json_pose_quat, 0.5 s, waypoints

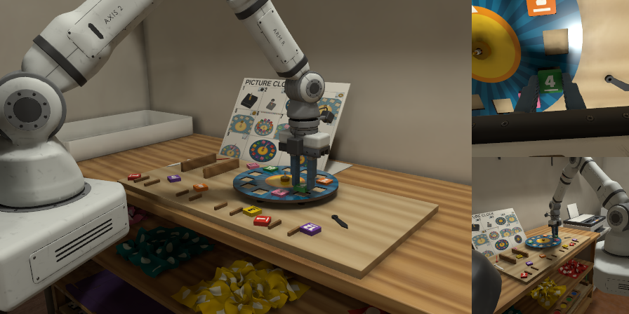R 476 -365 872, 1 0 -100, -33 -95 0, 31. Base. Camera -443 -612 1201, 88 40 -27, 41 -91 -3
{"arm": {"position": [0.476, -0.365, 0.872], "rotation": [0.000, 0.986, -0.166, 0.004], "gripper": 0.031}, "base": [0.000, 0.000, 0.000]}

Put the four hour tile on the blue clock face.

{"arm": {"position": [0.476, -0.364, 0.855], "rotation": [0.000, 0.986, -0.168, 0.004], "gripper": 0.021}, "base": [0.000, 0.000, -0.001]}
